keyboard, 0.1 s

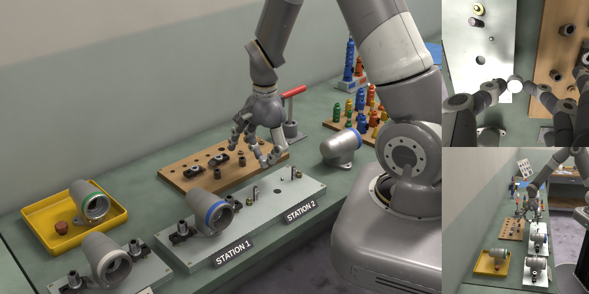R 83 653 1071, -1 100 1, -63 -1 77, 25, tips 0 -26 176, 30 98 175, 0 22 178, -30 99 175. Camera 1567, -2 50 86, 100 5 0

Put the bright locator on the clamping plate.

> d7 f2 s19 x14 index 0 -1 0 ring 0 -2 1
